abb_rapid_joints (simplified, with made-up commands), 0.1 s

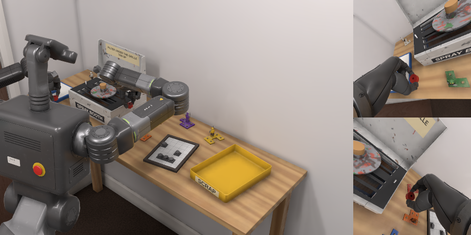R joints 105 24 -88 107 -120 97 -84, 520 -50 114, 0 0 -100, 97 -26 0, 11, tips 15 30 124, 15 66 125, 6 45 63, -10 43 56, -22 42 51. L joints 63 69 -45 120 57 -79 47, 494 323 74, 0 1 -100, -100 -4 0, 11, tips 15 -29 124, 15 -65 125, 6 -45 63, -10 -42 56, -22 -42 51. Torso joints 188. Base. Camera -891 -888 1087, 77 34 -54, 40 -91 1
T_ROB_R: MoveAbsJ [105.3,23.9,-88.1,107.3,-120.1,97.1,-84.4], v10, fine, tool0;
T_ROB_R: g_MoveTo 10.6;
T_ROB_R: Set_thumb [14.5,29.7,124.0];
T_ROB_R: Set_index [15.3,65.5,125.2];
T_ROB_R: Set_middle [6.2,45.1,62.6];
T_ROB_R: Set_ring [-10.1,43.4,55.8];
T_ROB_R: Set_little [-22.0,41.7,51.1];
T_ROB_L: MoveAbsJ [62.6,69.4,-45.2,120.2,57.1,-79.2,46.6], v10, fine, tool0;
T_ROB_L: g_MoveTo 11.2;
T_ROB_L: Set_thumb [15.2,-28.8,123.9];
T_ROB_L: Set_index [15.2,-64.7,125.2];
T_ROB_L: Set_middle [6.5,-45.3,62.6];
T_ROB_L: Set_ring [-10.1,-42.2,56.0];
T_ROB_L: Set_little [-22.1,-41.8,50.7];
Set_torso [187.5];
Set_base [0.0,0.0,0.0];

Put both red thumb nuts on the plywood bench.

T_ROB_R: MoveAbsJ [101.1,24.0,-91.6,108.6,-124.8,96.0,-79.5], v300, fine, tool0;
T_ROB_R: g_MoveTo 0.0;
T_ROB_R: Set_thumb [15.0,40.6,121.2];
T_ROB_R: Set_index [17.0,53.9,121.8];
T_ROB_R: Set_middle [6.2,44.4,62.5];
T_ROB_R: Set_ring [-10.2,43.6,55.5];
T_ROB_R: Set_little [-21.4,41.3,51.2];
T_ROB_L: MoveAbsJ [57.9,69.7,-46.8,119.8,53.3,-74.6,48.2], v300, fine, tool0;
T_ROB_L: g_MoveTo 0.0;
T_ROB_L: Set_thumb [16.3,-40.2,120.8];
T_ROB_L: Set_index [17.2,-52.7,122.0];
T_ROB_L: Set_middle [6.5,-44.6,62.4];
T_ROB_L: Set_ring [-10.5,-41.7,56.7];
T_ROB_L: Set_little [-21.8,-41.7,50.6];
Set_base [0.0,-0.2,0.0];
